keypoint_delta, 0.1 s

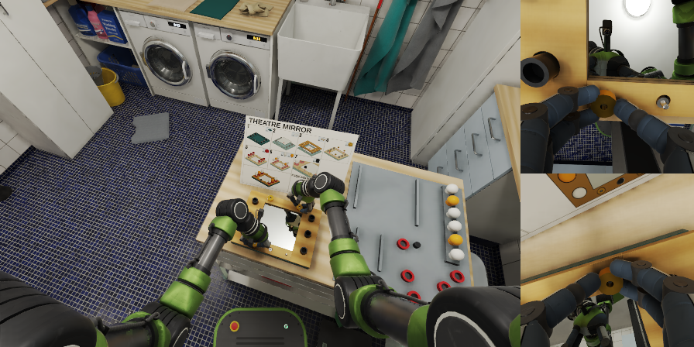R 155 923 439, 0 100 1, 85 0 -53, 11, tips 0 -14 143, 12 11 145, -12 17 147. L -18 923 287, 0 100 -1, 93 0 -36, 11, tips 0 14 144, 12 -15 146, -12 -14 146. Base. Head 0 57. Camera 967, 0 84 54, 100 0 0

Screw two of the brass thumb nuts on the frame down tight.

R498499499504500495497500501t500500500i500500500 L500499500486499502512499502t500468480i500528486m500526486 B500500500
